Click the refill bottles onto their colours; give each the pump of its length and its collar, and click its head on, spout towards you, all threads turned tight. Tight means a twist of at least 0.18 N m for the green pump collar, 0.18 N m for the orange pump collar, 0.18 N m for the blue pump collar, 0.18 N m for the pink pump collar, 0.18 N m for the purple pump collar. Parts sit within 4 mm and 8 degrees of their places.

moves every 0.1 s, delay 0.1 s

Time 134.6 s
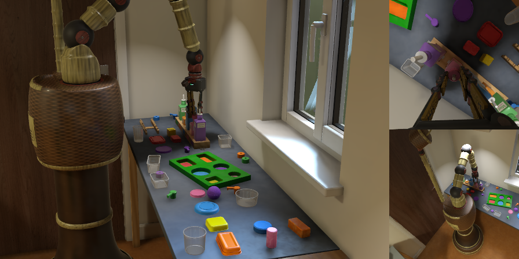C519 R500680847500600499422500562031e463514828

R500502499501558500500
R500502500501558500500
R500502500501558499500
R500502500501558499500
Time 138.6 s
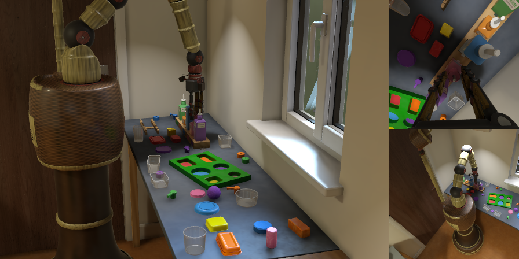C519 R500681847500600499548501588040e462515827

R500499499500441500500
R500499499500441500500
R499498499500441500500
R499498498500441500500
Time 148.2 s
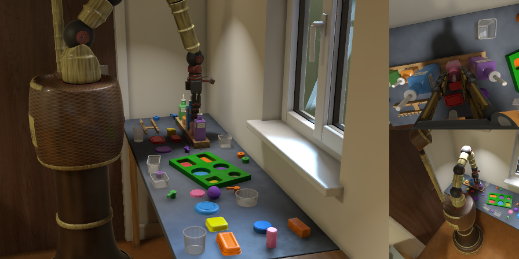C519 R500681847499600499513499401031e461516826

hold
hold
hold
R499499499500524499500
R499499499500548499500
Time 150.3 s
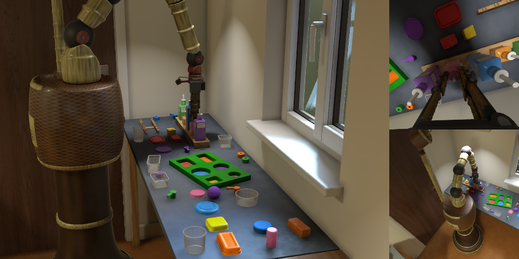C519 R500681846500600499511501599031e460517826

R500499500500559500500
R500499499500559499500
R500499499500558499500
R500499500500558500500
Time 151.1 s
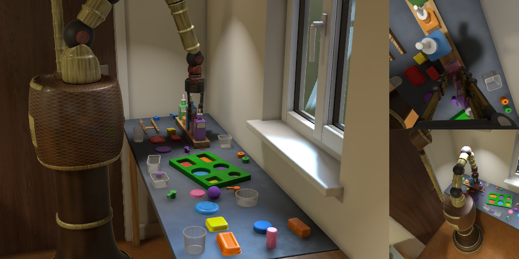C519 R500682847499600499596500473031e460518826

R500499499500535499509
hold
hold
hold
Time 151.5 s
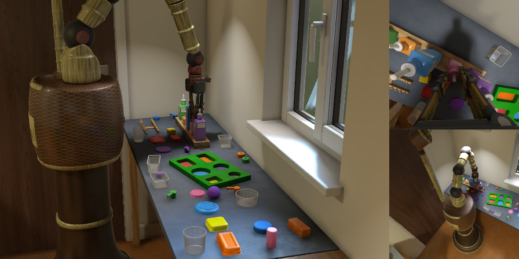C519 R500682847499600499569500428032e460518826

R499499499500500500500
hold
hold
hold
R499498499500476500500
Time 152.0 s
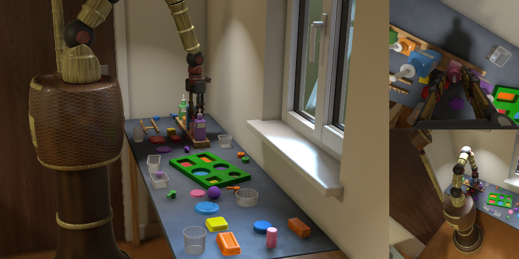C519 R500682847500600499569500428040e460518826

R499498499500452500500
R499498499500442500500
R499498498500442500500
R499498498500442500500
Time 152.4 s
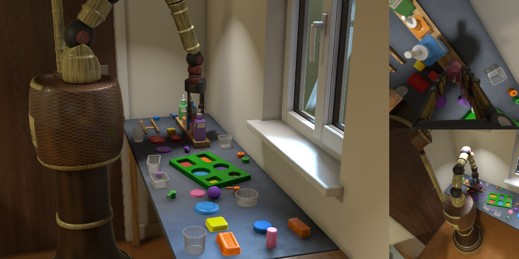C519 R500682847500600499597500475040e460518826

R499499498500442500500
R499499499500442500500
R500498499500442501500
R500498499500442501500
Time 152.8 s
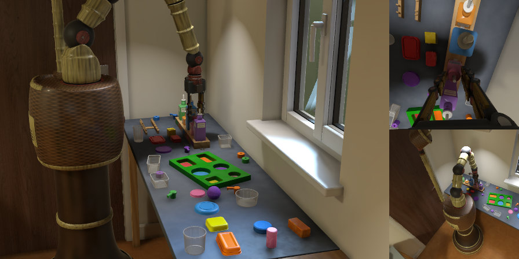C519 R500682847500600499582500557040e459518826

R500499499500442500500
R499499499500442500500
R499498499500442500500
R499498499500442500500
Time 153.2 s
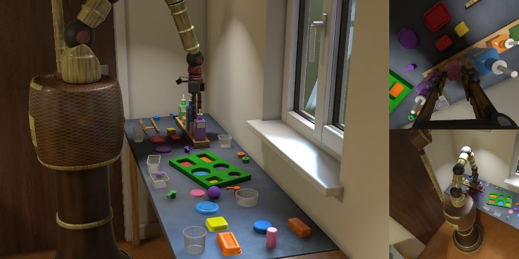C519 R500682847500600499510501599040e460518826

R499498498500442500500
R500498498500442500500
R500498499500442500500
R500499499500442500500
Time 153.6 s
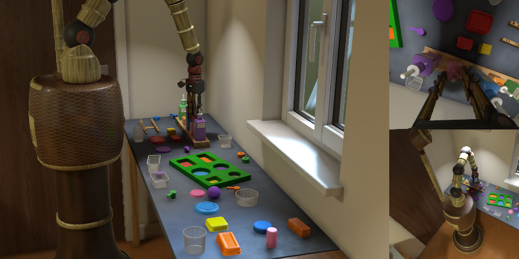C519 R500682847500600500431500573040e459518826

R499499499500442500500
R499499499500442500500
R499498499500442500500
R499498499500442500500
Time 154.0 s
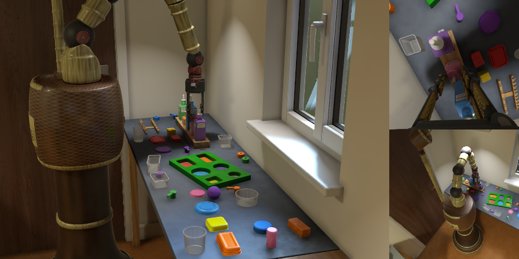C519 R500682847500600500400500496040e459518826

R499498499500442500500
R499498499500442500500
R499499498500442500500
R499499498500442500500
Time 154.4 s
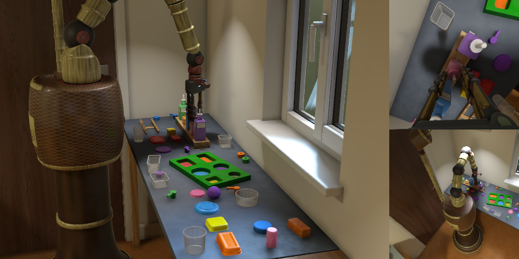C519 R500682847500600499438499421040e459518826

R499498499500445500486
R500498499500465500500
hold
hold
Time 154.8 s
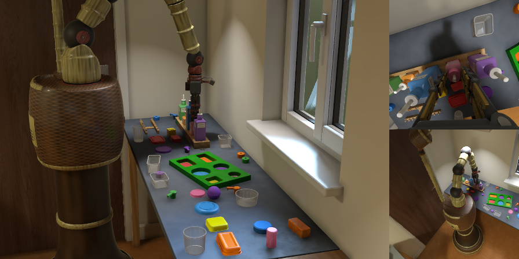C519 R500682847500600499506499400039e459518826

R499498499
hold
hold
R499498499501500500493
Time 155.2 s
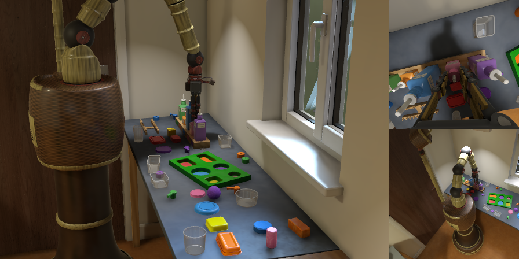C519 R500682847500600499507499400031e459518826

hold
hold
hold
hold
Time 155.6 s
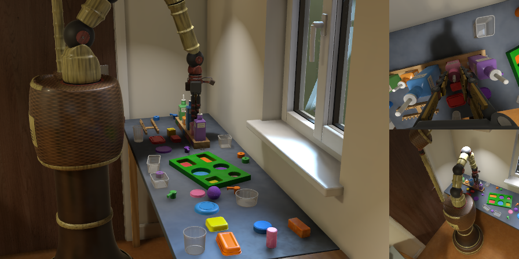C519 R500682847500600499507499400031e459518826

hold
hold
hold
R499498499500523500500
R499498499500546500500
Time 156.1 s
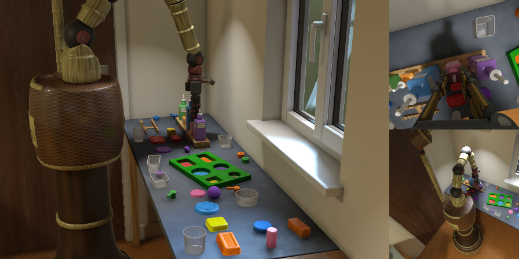C519 R500682847500600499504499400031e459518826

R499498499501555500500
R499498499500556499500
R499498499500556500500
R499498499501556500500
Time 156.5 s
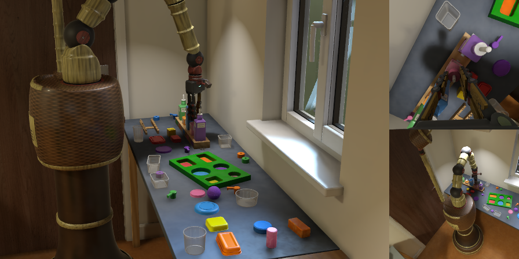C519 R500682847500600499430499428031e459518826

R499498499501556500500
R499498500501556500500
R499498500500556499500
R499498500500556499500
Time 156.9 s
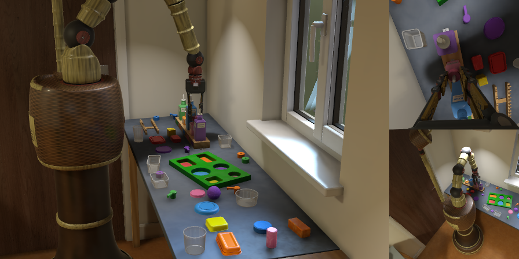C519 R500682846499600499400499503031e459518825

R499498500501556499500
R500498500501556499500
R500498500500556499500
R500498500500556499500
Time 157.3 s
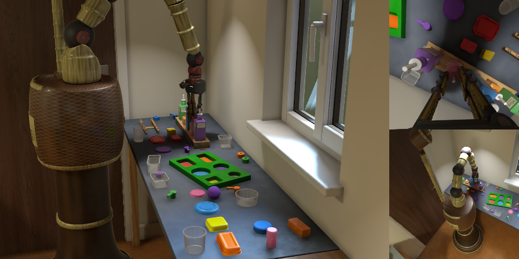C519 R500682846499600499434500575031e459519825

R500498500500556499500
R500498500500556499500
R500498500500557499500
R500498500500557499500
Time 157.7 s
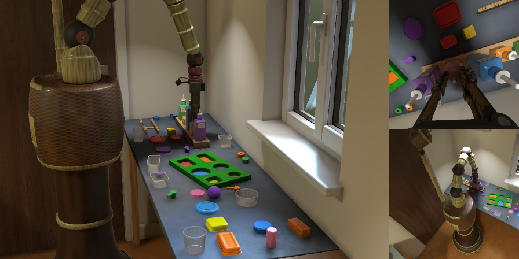C519 R500682846499600500511500599031e459519825

R500498499500556500500
R500498499500553500500
R500498499500542500500
R500498499500529500500
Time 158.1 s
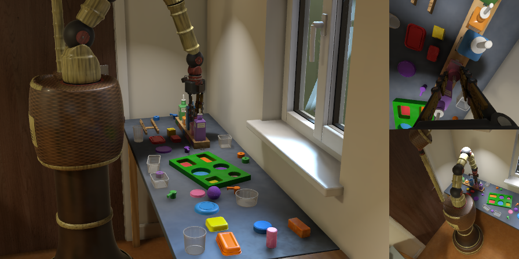C519 R500682847500600500578501562031e459519825

R500498499500523500500
R500498499500522500500
R500498499500522500500
R500498499500523500500
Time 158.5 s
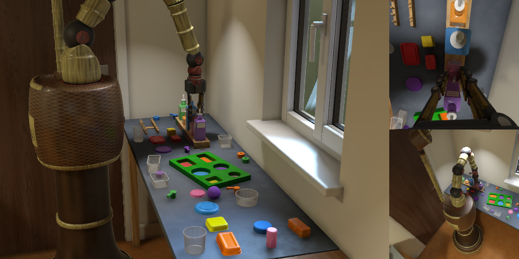C519 R500682847499600500594501533032e459519825

R500498498500523499500
R500498497500523499500
R500498498500522500500
R500498499500521500500
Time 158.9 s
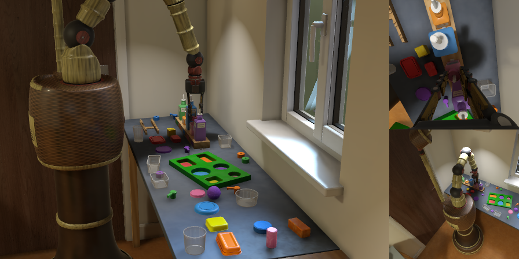C519 R500682847500600500600500502032e459519825

R500499499500514500500
R500499499500506499500
hold
hold
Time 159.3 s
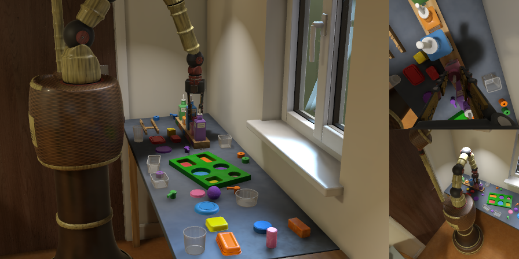C519 R500682847499600499599501487031e459519825

R500499499500501499513
hold
hold
hold
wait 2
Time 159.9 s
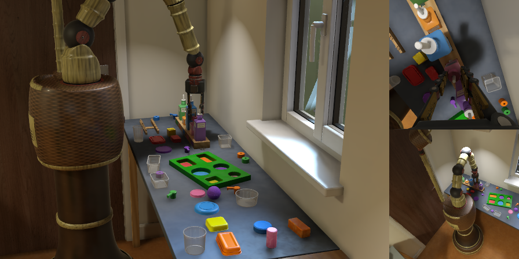C519 R500683847500600499599500486039e459519825

hold
hold
R499482498
R497466497500500500503
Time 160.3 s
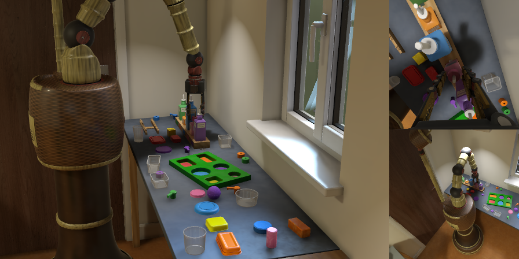C519 R500683847500600499599500486044e458519825

R490456489501499500500
R480460478500497501500
R470479464500496500500
R464500452500495500500
